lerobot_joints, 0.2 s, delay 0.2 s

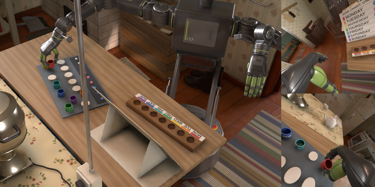R joints 84 105 -95 78 81 -45 21, 307 -747 73, -1 0 -100, 74 -67 0, 29, tips 15 25 124, 24 68 125, 6 69 125, -10 41 57, -22 41 51. L joints 91 61 -57 120 76 -99 53, 436 246 285, 0 0 -100, -100 0 0, 96, tips 15 12 123, 21 -106 124, 4 -106 125, -13 -107 122, -28 -104 102. Torso joints 338. Base. Camera 1689 77 1262, -72 -17 -67, -26 96 4
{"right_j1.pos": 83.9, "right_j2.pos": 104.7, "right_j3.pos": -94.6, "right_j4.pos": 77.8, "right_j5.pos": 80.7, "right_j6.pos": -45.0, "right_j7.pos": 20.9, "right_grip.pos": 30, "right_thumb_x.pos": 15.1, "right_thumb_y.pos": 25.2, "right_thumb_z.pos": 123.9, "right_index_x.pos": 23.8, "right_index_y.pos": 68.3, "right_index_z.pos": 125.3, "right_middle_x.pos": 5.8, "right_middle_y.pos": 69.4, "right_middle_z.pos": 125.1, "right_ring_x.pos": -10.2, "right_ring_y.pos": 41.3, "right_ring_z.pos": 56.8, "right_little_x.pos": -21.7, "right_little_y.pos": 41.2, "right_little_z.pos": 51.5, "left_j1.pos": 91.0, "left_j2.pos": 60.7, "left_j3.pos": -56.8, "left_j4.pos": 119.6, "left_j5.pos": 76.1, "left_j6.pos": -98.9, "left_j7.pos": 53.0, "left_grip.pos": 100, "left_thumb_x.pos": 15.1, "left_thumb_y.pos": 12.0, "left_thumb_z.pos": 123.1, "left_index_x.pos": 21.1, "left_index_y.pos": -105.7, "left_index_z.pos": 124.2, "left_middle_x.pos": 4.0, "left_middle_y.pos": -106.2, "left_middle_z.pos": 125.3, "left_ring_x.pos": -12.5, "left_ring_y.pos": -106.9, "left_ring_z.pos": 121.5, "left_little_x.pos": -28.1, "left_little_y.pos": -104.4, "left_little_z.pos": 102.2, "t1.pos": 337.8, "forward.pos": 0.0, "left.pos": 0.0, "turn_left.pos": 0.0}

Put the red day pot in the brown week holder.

{"right_j1.pos": 82.6, "right_j2.pos": 107.0, "right_j3.pos": -89.6, "right_j4.pos": 96.8, "right_j5.pos": 68.6, "right_j6.pos": -52.5, "right_j7.pos": 38.1, "right_grip.pos": 14, "right_thumb_x.pos": 16.1, "right_thumb_y.pos": 40.2, "right_thumb_z.pos": 119.9, "right_index_x.pos": 22.8, "right_index_y.pos": 61.2, "right_index_z.pos": 123.3, "right_middle_x.pos": 5.8, "right_middle_y.pos": 61.3, "right_middle_z.pos": 122.1, "right_ring_x.pos": -10.8, "right_ring_y.pos": 43.7, "right_ring_z.pos": 55.3, "right_little_x.pos": -21.2, "right_little_y.pos": 40.8, "right_little_z.pos": 51.7, "left_j1.pos": 91.0, "left_j2.pos": 60.6, "left_j3.pos": -56.8, "left_j4.pos": 119.5, "left_j5.pos": 76.0, "left_j6.pos": -98.9, "left_j7.pos": 53.0, "left_grip.pos": 100, "left_thumb_x.pos": 15.1, "left_thumb_y.pos": 12.0, "left_thumb_z.pos": 123.1, "left_index_x.pos": 21.1, "left_index_y.pos": -105.6, "left_index_z.pos": 124.2, "left_middle_x.pos": 4.0, "left_middle_y.pos": -106.2, "left_middle_z.pos": 125.3, "left_ring_x.pos": -12.5, "left_ring_y.pos": -106.9, "left_ring_z.pos": 121.5, "left_little_x.pos": -28.1, "left_little_y.pos": -104.4, "left_little_z.pos": 102.2, "t1.pos": 337.7, "forward.pos": 0.0, "left.pos": 0.0, "turn_left.pos": 0.0}
